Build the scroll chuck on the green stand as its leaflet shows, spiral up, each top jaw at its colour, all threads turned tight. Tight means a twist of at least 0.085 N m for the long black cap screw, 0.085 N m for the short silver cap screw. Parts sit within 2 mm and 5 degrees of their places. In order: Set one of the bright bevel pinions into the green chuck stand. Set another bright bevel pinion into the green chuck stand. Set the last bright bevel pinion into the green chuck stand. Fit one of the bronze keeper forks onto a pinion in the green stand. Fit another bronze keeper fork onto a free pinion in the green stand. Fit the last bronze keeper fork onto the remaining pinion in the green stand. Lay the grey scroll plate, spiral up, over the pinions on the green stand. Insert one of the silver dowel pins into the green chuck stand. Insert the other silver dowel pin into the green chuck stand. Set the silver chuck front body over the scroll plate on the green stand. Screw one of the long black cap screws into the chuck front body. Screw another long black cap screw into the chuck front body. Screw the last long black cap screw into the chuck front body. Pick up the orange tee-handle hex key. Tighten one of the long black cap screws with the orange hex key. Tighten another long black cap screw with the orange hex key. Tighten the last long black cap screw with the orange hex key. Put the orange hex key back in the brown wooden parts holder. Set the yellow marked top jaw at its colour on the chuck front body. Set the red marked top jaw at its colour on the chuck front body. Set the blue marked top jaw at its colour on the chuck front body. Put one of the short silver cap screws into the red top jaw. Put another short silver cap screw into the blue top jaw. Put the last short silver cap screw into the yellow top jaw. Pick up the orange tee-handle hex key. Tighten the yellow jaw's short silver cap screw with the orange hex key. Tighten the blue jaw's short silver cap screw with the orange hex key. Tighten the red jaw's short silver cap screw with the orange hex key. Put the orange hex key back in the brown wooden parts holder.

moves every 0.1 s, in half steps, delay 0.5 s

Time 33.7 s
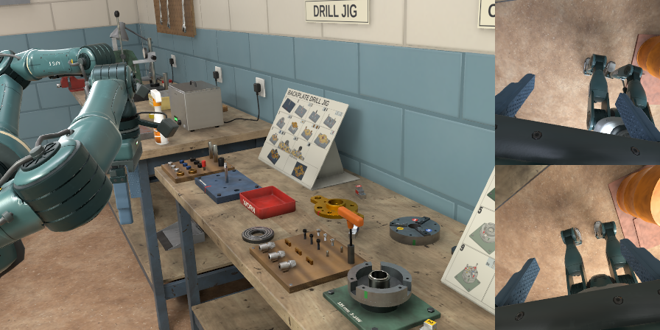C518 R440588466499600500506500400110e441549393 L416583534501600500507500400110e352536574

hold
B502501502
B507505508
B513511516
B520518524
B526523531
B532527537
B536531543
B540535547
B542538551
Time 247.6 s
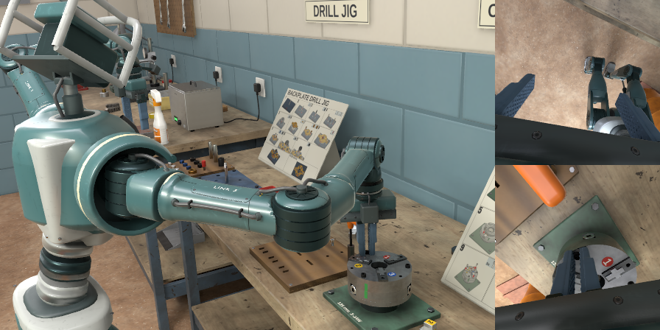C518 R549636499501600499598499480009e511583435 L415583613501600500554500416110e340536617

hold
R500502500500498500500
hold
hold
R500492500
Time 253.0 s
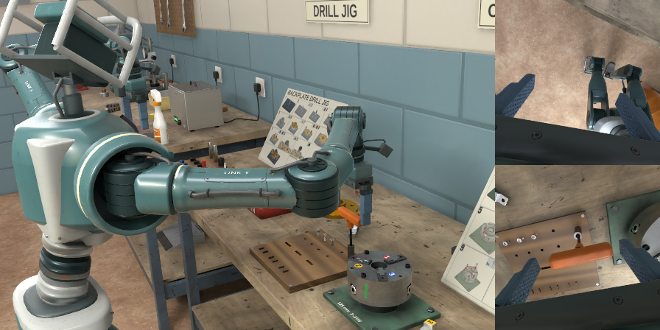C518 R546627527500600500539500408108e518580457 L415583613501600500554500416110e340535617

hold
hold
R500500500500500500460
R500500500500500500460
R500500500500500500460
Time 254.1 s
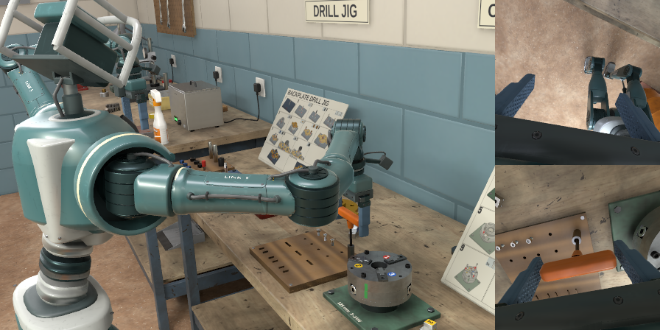C518 R546633526500600502538502407086e517583456 L415583613501600500554500416110e340535617

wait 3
R500488500
R500476500
R500452500
R499432496
R500410486500504500500
R501404467500512500500
R506418432497524500500
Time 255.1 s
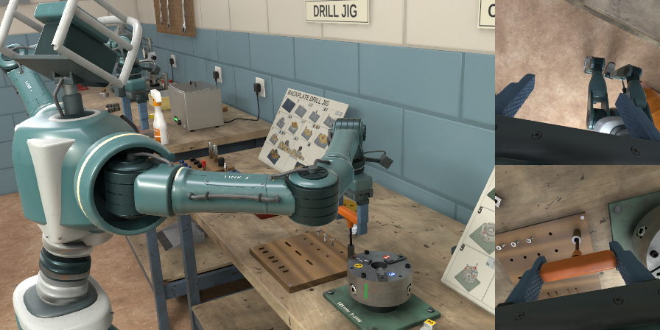C518 R546631526500600502538502407083e518582456 L415583613501600500554500416110e340535617

R509440408498532501500
R511456401498534501500e479472432
R509466413498530501500e477470440
R507490437498522501500
R504516460498514501500
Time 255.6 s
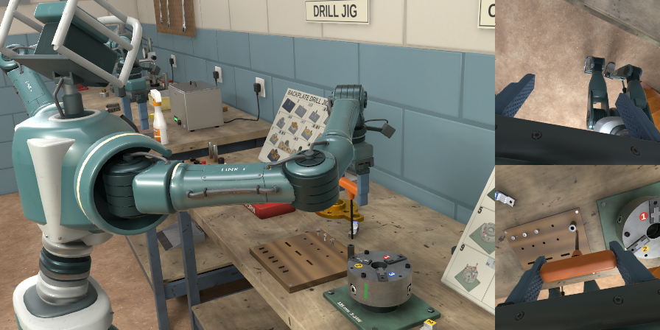C518 R547610519501600502530501405083e517574452 L415583613501600500554500416110e340535617

R502528482
R501522494
R500512500
hold
hold
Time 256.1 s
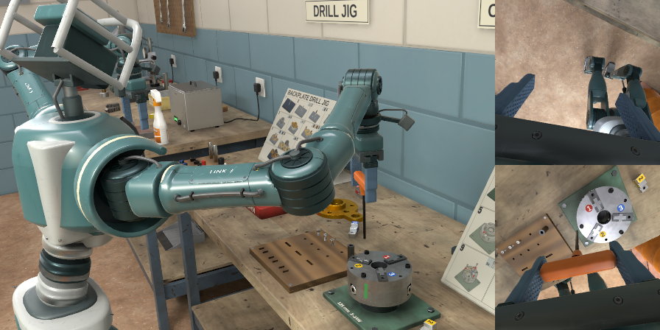C518 R549604500500600500507500400083e512571438 L415583613501600500554500416110e340536616

hold
R500504500500502500500
R503510500
R503512500
R502512499
R500508500
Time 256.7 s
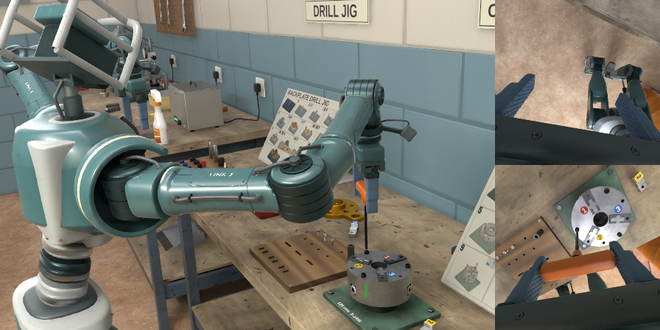C518 R549608499500600500506500400083e512572437 L415583613501600500554500416110e340536616

hold
hold
R500504500500546500500
R500504500500594500500
R500502500501618502500
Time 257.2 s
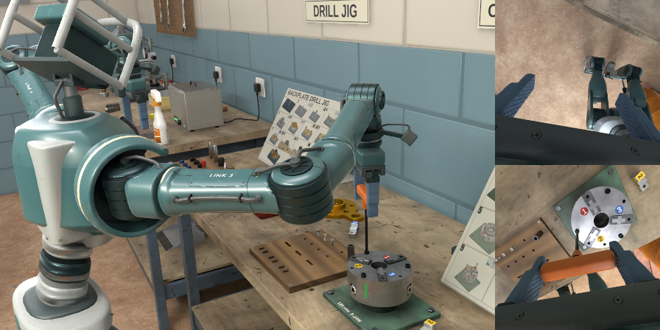C518 R549610499500600500505500400083e512573437 L415583613501600500554500416110e340536616

R502502499501620502500
R502502499501620502500e500492500
R500502500500620500500
R499502498500620500500
R500502497500618500500
R500502497501618502500
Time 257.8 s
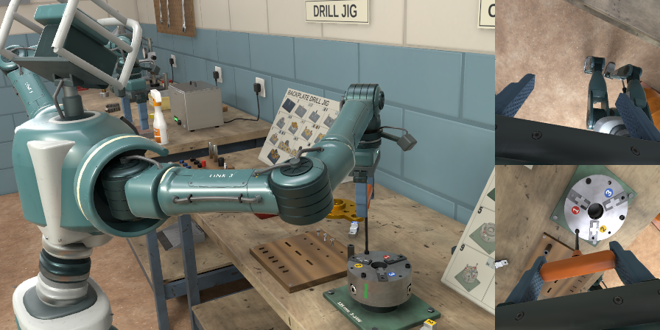C518 R549610499500600500445500416083e512573437 L415583613501600500554500416110e340536616

R500502497500618503500
R499502498500618503500
R500502500498610501500
R499502498498572501500
hold
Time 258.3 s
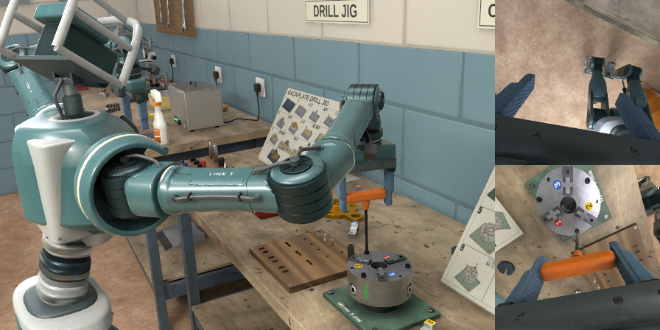C518 R549610499501600501400500507083e511572436 L415583613501600500554500416110e340536616

R499502498
hold
hold
R499502498498490501500
R499500498498480501500
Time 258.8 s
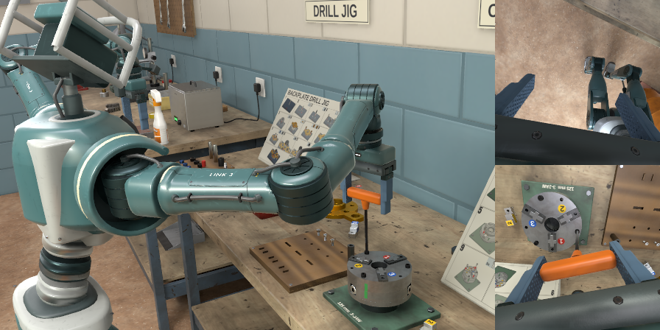C518 R549610499501600500439500579083e511573436 L415583613501600500554500416110e340536616

R499490498498484501500e501490504
R504476495498492501500e501484504
R521462478500494500500
R540458459500492500500
R560470440500490500500
R570484433500488500500
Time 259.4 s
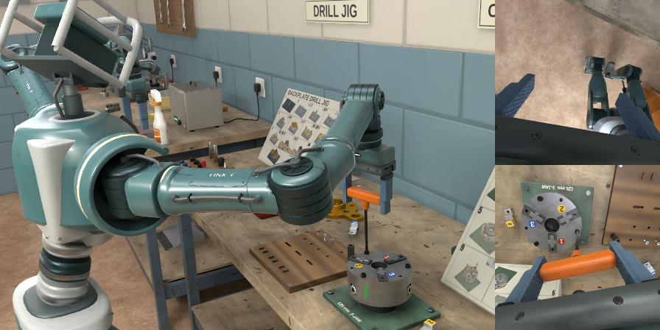C518 R549610499500600500433500574083e511572436 L415583613501600500554500416110e340536616

R559508441499490498500
R538526461499492498500
R519532482
R508526494
hold
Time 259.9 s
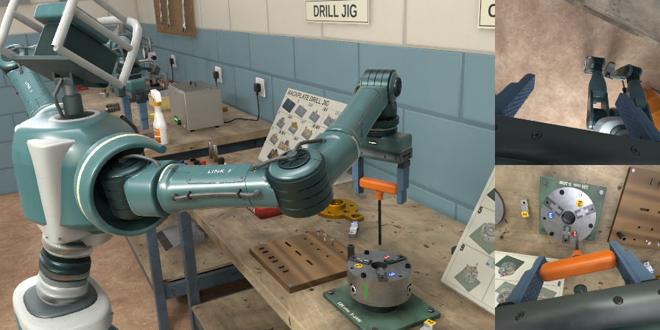C518 R559602489499600500428499569083e511569436 L415583613501600500554500416110e340536616

R498504501
hold
hold
R500504500
R499508498
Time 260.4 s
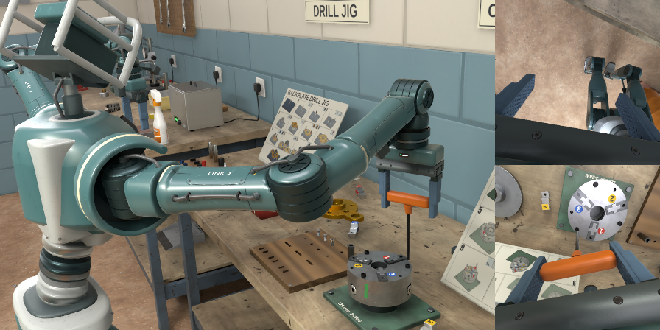C518 R566608482500600500425500566083e511571435 L415583613501600500554500416110e340536617

R499512498
R499512498
hold
R500504500
hold
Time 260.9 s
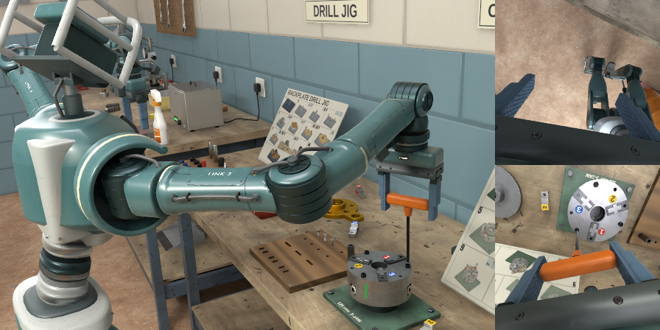C518 R566608482500600500425500566083e511572435 L415583613501600500554500416110e340536616

hold
R500502500501546502500
R500502500501594502500
R500502500501618502500
R498502501501618502500e499496498
R498502501501618502500
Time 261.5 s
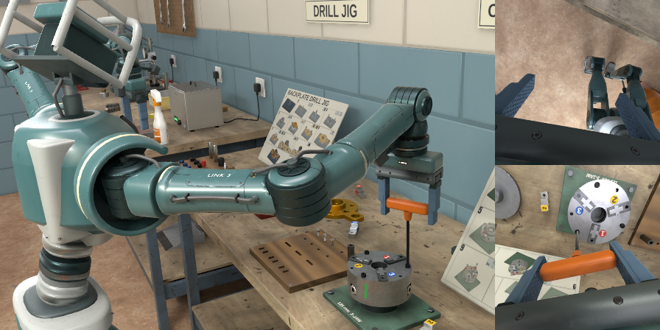C518 R565610482500600500425500566083e510572434 L415583613501600500554500416110e340536616

R500502500501618502500
R500502500501620502500
R500502500501620502500
R498502501501618502500
R498502501501618502500
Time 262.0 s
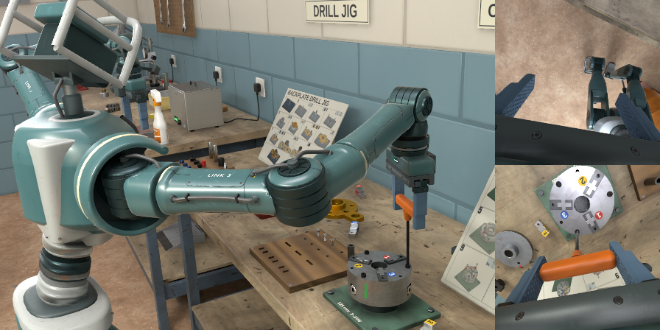C518 R565610482501600500509500600083e510572434 L415583613501600500554500416110e340535617

R498502501501618502500e500494500
R500502500502612503500
R500502500502572503500
R498502501501530502500
hold
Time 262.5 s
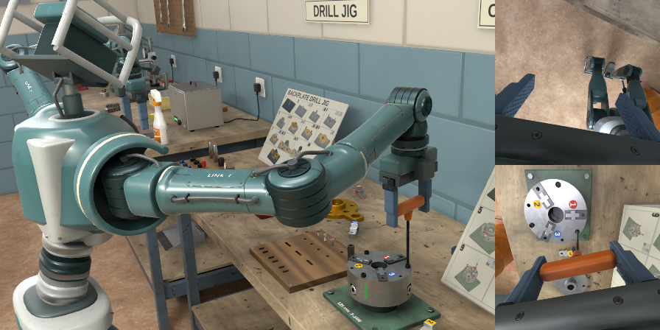C518 R565610482501600499592499540083e510572434 L415583613501600500554500416110e340535617

hold
R500498500501490502500
R500496500501482502500
R498492501501486502500
R498490501501488502500
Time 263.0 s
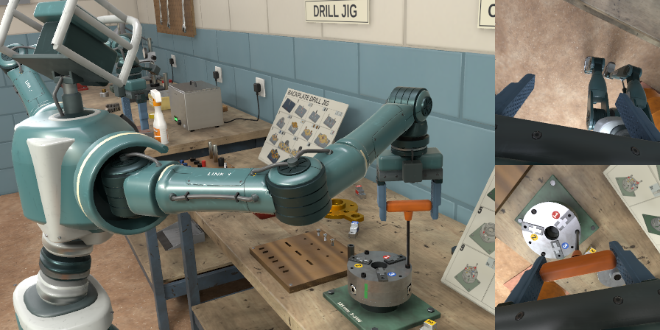C518 R565610482501600499599499487083e510572434 L415583613501600500554500416110e340535617

R498492501500460500500
R500496500500426500500
R500500500499408498500
R500500500499404498500
R500500500499404498500
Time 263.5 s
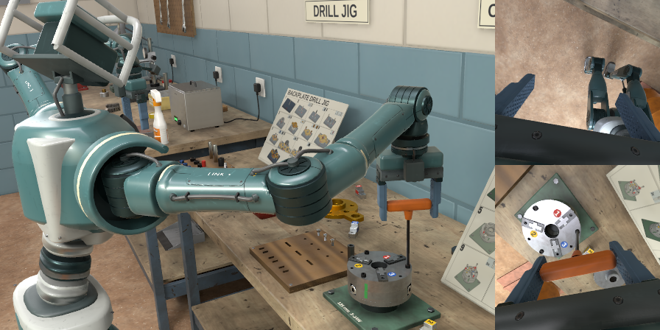C518 R565609482500600500600500497083e511571434 L415583613501600500554500416110e340535617

R500500497500410500500
R502500499500442500500
R500498500500476500500
hold
hold
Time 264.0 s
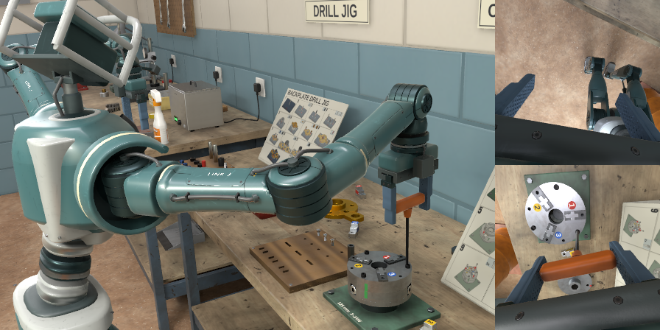C518 R565608482500600500574500567083e511572434 L415583613501600500554500416110e340535617

R502502499
R502504499
R502508499
R500510500
R500508500
hold
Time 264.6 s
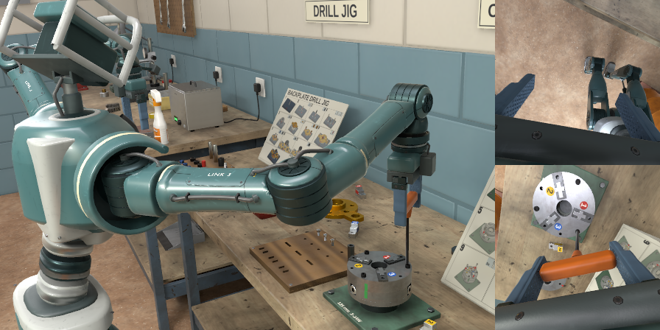C518 R565608482500600500554500584083e511572434 L415583613501600500554500416110e340535617

hold
R500502500500536500500
R500502500500570500500
R500502500501588502500e500494500
R500502500501582502500
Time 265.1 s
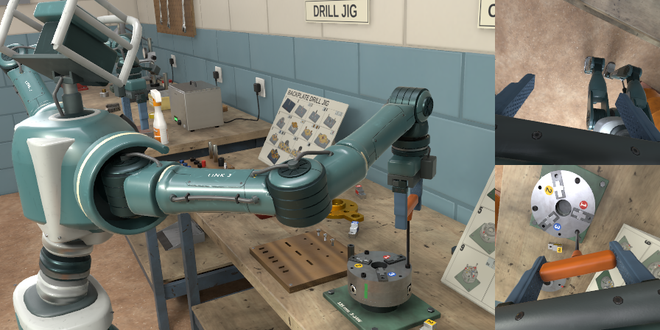C518 R566610482500600500554500584083e511572434 L415583613501600500554500416110e340535617

R500502500501552502500
hold
R500502500500504500500
hold
hold
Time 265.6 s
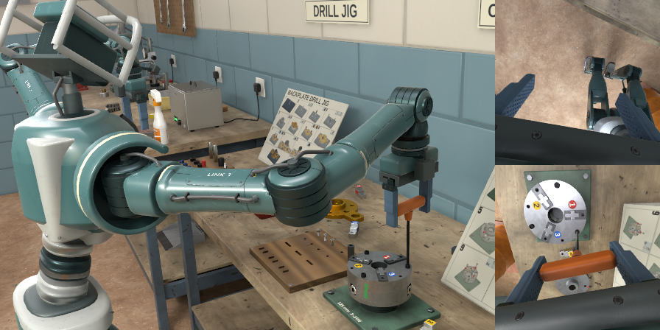C518 R566610482500600500590500544083e510572434 L415583613501600500554500416110e340535617

R500502500501528502500
R500502500501550502500
R500502500501540502500
hold
hold
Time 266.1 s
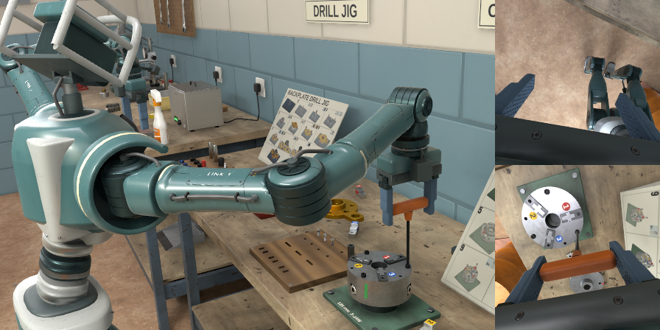C518 R566610482501600500593500536083e510572434 L415583613501600500554500416110e340535617

R498502501500502500500
hold
hold
R500502500501490502500
R500500500501480502500
